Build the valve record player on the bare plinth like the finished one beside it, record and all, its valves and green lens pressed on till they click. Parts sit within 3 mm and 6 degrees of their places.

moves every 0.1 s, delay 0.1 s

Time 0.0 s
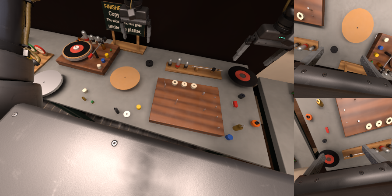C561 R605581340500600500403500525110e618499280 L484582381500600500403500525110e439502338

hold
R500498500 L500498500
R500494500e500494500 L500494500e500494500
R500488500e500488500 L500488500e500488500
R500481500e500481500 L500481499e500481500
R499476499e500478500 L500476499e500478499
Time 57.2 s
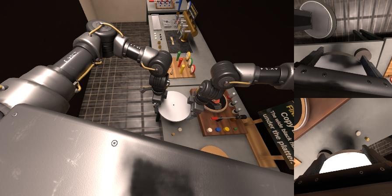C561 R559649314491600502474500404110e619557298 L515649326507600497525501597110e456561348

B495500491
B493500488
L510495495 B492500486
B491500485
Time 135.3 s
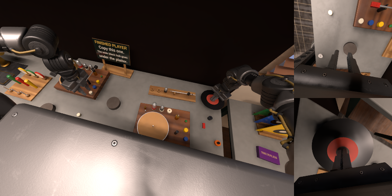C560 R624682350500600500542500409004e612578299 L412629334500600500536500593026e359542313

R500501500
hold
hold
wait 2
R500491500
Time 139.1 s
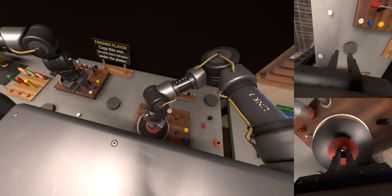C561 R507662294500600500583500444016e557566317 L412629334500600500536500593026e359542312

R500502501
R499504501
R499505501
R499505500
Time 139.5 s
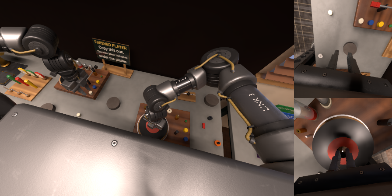C561 R507662295500600500583500444016e556567317 L411629334500600500536500593026e359542312

R500506500
R500506500
R500506500
R500506500
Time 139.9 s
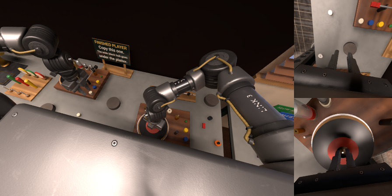C561 R506665295500600500583500444016e556569317 L411629334500600500536500593026e359542312

R500506500
R500506500
R500506499
R500506499
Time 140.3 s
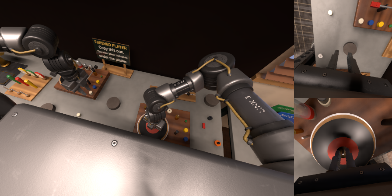C561 R506667295500600500583500444016e556570316 L411629334500600500536500593026e359542312

hold
hold
hold
R501501500500500500494
hold
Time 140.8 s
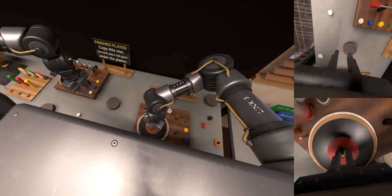C561 R506668295500600500583500444016e556572316 L411629334500600500536500593026e359542312

hold
hold
hold
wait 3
R500490500500500500503
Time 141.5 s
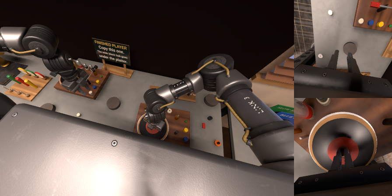C561 R506668295500600500583500444010e556572316 L411629334500600500536500593026e359542312

R502477500500500500524
R511463500
R524458499
R544469499
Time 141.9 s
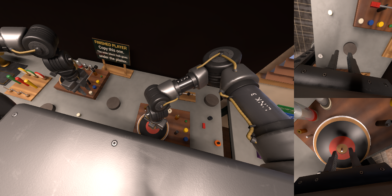C561 R509659295500600500583500445034e558566317 L412629334500600500536500593026e359542312

R561487498
R572502497e570496491
R575507497e575499484
R573508496e577501477
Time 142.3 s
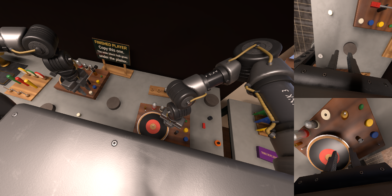C561 R531654294500600500583500444034e578559317 L411629334500600500536500593026e359542312

R572508493e580503469
R570508490e578504461
R571509488e577501453
R570509484
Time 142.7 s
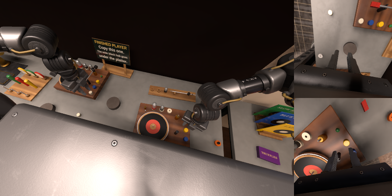C561 R559657291500600500583500445034e609560305 L411629334500600500536500593026e359542312

R570509481
R567509476
R567510473500500500500e560506416
R565512471e551506412
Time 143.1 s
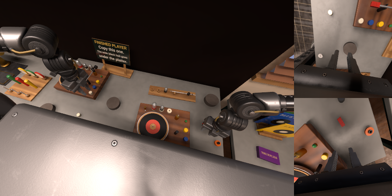C561 R585660283500600500583500445034e635560282 L411629334500600500536500593026e359542312

R562516471e539504416
R550526477e522508438
R535535484e510513462
R519535492e502514485
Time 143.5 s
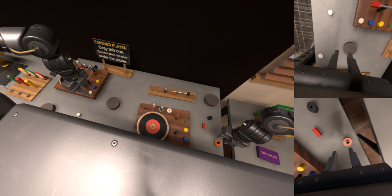C560 R607668274499600499583500444034e651562252 L411629334500600500536500593026e358542313

R508526497
R501514500
hold
R499501500
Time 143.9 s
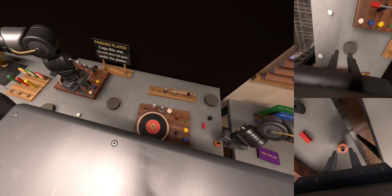C561 R610678272500600499583500445034e651567247 L411629334500600500536500593026e359542312

hold
hold
hold
hold
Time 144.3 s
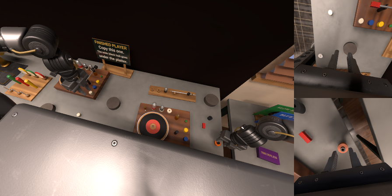C561 R610678272500600500583500445034e651567248 L411629334500600500536500593026e359542312

hold
R500499501
hold
hold
hold
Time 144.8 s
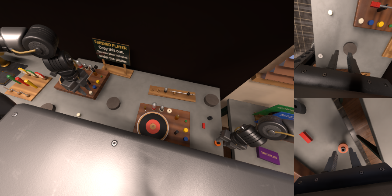C561 R610677273500600500583500445034e651567248 L411629334500600500536500593026e359542312

R499507499
R499513498
R500515498
R501512500
R500508500
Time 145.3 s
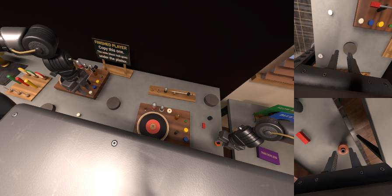C561 R610681272500600499583500445034e650570249 L411629334500600500536500593026e359542312

R499504500500500500466
R499502500
R500501500
hold
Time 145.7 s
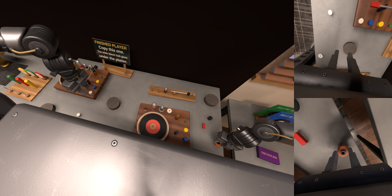C561 R610683272500600499583500445024e650571249 L411629334500600500536500593026e359542312

hold
hold
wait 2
R499489500
R497477502
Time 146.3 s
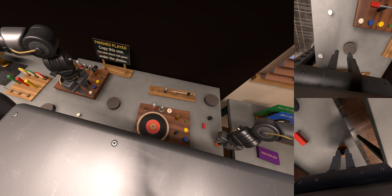C561 R610684272500600499583500445014e650571249 L411629334500600500536500593026e359542312

R485464507500497500500
R471461512500494500500
R454466520500490500500e483491551
R442477526499487500500e469498572
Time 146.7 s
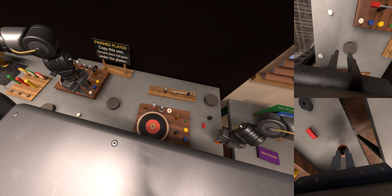C560 R605672274499600500585500447014e650566252 L411629334500600500536500593026e359542313

R435485529499485500500e456502582
R433487529499486500500e447502580
R433487528500486500500e441500574
R433487528500486500500e435496568
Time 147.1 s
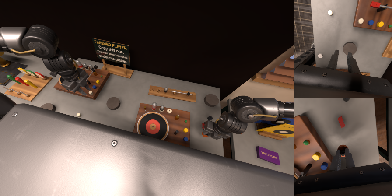C561 R582665284500600499593500463014e636566280 L411629334500600500536500593026e359542312

R433487528500485500500
R434488528500485500500
R434487528500486501500
R434487528500486501500
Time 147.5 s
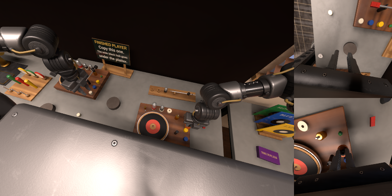C561 R556660295500600499598500482014e610564304 L411629334500600500536500593026e359542312

R434487528500486500500
R434488528501486500500e433488523
R433487528501486500500
R433487529501485501500
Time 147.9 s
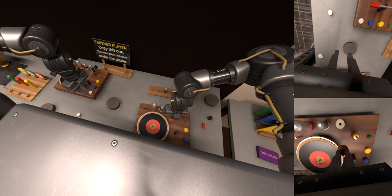C561 R531655306500600499600500500014e585561315 L411629334500600500536500593026e359542312

R434488529500485501500
R437493527500486501500
R446507523500488500500
R459522517501491500500
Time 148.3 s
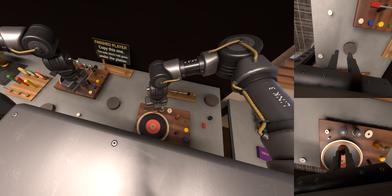C561 R506651317500600498598500520014e561557318 L411629334500600500536500593026e359542312

R477529510501495500500
R491525505
R500516501
hold
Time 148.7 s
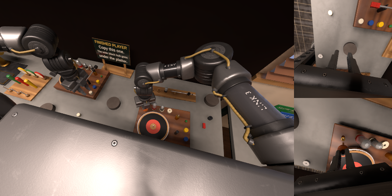C561 R494659322500600499596500528014e548563317 L412629334500600500536500593026e359542312

hold
hold
hold
R501501500
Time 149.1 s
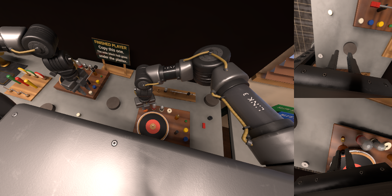C561 R494661322500600499596500528014e548564317 L411629334500600500536500593026e359542312

R501503500
R501505500
R501505500
R500505500
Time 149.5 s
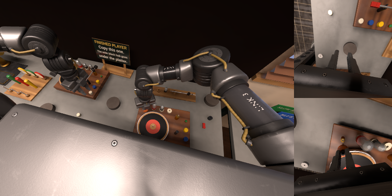C561 R494662322500600499596500528014e548565317 L411629334500600500536500593026e359542312

R500506500
R500506500
R501506500
R500505500
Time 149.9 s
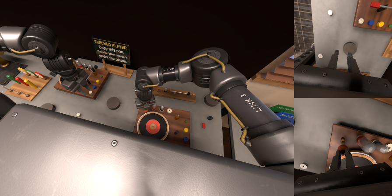C561 R494664322500600499596500528014e548566316 L411629334500600500536500593026e359542312

R500506499
R500506499
R500506500
R500505500
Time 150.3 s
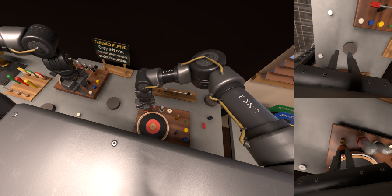C561 R494666322500600499596500528014e547568316 L411629334500600500536500593026e359542312

R500505500
R501506499e502508498
R501506500e502510498
R501506500e502509498
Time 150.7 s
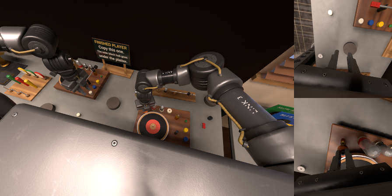C561 R494669322500600499596500528014e547570315 L411629334500600500536500593026e359542312

R500505500e501508498
R500504499e499504499
Re501503499
hold
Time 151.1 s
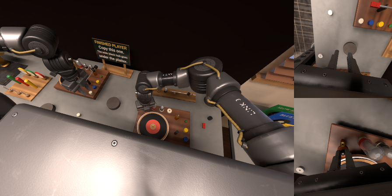C561 R494671322500600499596500528014e547573315 L411629334500600500536500593026e359542312

hold
hold
R500501500500500500514
hold
hold
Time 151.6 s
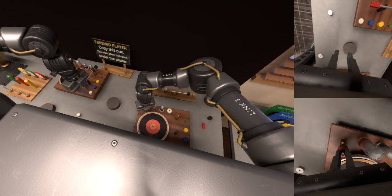C561 R494671322500600499596500528014e547574315 L411629334500600500536500593026e359542312

hold
R500498500
R501489500
R502477500
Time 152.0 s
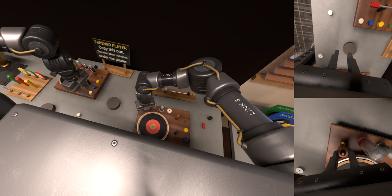C561 R494671322500600499596500528028e547574314 L411629334500600500536500593026e359542312

R506462503
R512453505500502500513
R522455510499510500500e525463508
R530465514499521500500e530466506
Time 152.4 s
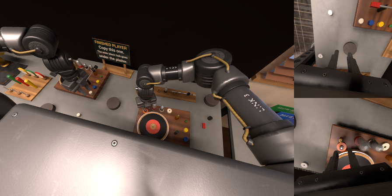C561 R497659323500600500596500527028e552565317 L412629334500600500536500593026e359542312

R539479518499531500500e535478504
R544491520500536500500e539487501
R550501523500538500500e541492499
R554507525500539500500e544499496
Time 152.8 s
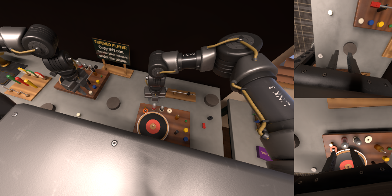C561 R510649329500600499600500492041e564555319 L411629334500600500536500593026e359542312

R556511526500539500500e543506494
R555511526500539500500e541511492
R556510526500539500500
R555511525500538500500
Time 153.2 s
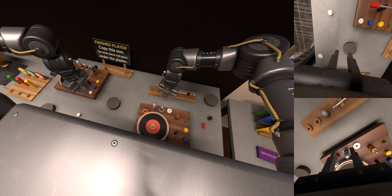C561 R531653339499600499583500444041e581557316 L411629334500600500536500593026e359542312

R556510525500538499500
R556511526500538499500
R555510526500538499500
R554511525500539500500
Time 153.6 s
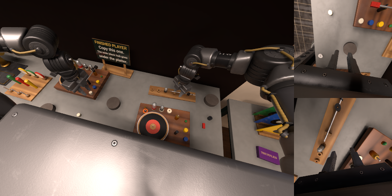C561 R552656349499600499544500410041e593561312 L411629334500600500536500593026e359542312

R552513524501539500500
R549519522500537499500
R537527518500527499500
R524534512500516500500
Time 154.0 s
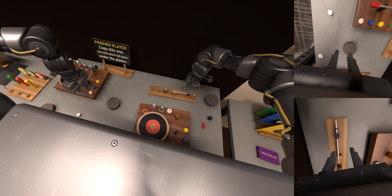C561 R572662358499600500494500400041e598567310 L411629334500600500536500593026e359542312

R512533506501506500500
R504525502
R500514501
hold
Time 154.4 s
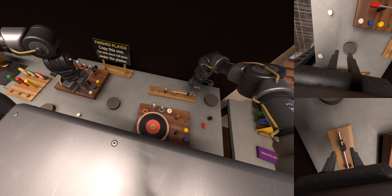C561 R579673361499600500480499402041e593575309 L411629334500600500536500593026e359542312

hold
R500499500
hold
R500503500
R500511499
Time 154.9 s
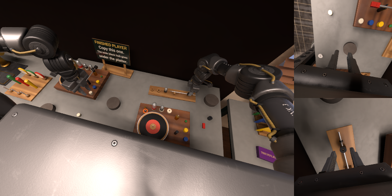C561 R579675361499600500480500402041e592576309 L411629334500600500536500593026e359542312

R500516499
R499515499
R499511500
R500507500
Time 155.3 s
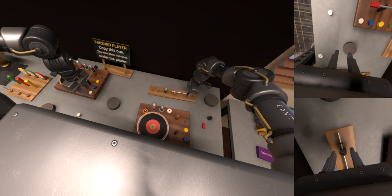C561 R579680361499600500480500402041e589579309 L411629334500600500536500593026e359542312

R500504500500500500460
hold
R500501499
hold
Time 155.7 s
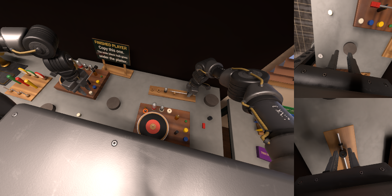C561 R579682361499600500480500402022e588581309 L411629334500600500536500593026e359542312

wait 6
R500501499
hold
hold
R500490499
R499480498500499500500
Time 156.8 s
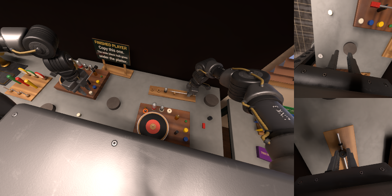C561 R579682361499600500480500402021e588581309 L411629334500600500536500593026e359542312

R495470491500492500500e527475499
R489470481500484500500e531473496
R482473469500474500500
R477478462500467500500
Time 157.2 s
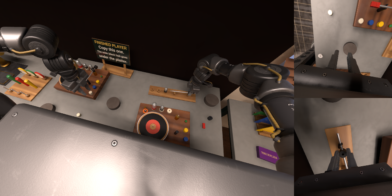C561 R577672358500600500490500401021e597573308 L411629334500600500536500593026e359542312

R473481457499462500500
R473482457499461501500
R473482457499461501500
R473482456499461500500e505484500
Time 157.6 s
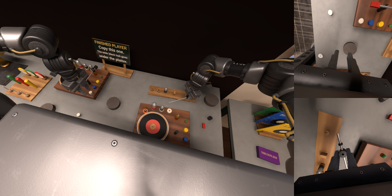C561 R567664343500600500536500407021e606566306 L411629334500600500536500593026e359542312

R474482457499462500500e499484503
R473482456499461500500e495484505
R473483457499461501500e492485506
R473485457499462501500
